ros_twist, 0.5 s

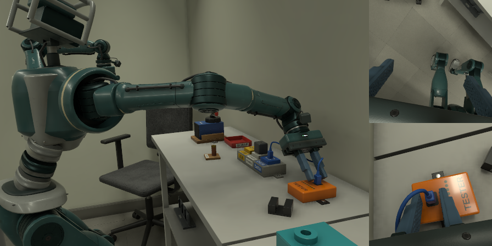R 430 -663 51, -30 -57 -77, -88 47 -1, 28. L 347 273 244, 0 0 -100, 0 -100 0, 110. Base. Camera -327 -1000 364, 65 73 -20, 74 -67 -6

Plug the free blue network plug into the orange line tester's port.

right_twist: {linear: {x: 0.004, y: 0.055, z: 0.080}, angular: {x: 0.03, y: -0.02, z: 0.00}}
right_gripper: {position: 0.033}
left_twist: {linear: {x: 0.000, y: 0.000, z: 0.000}, angular: {x: 0.00, y: 0.00, z: 0.00}}
left_gripper: {position: 0.110}
cmd_vel: {linear: {x: 0.000, y: 0.000}, angular: {z: 0.000}}
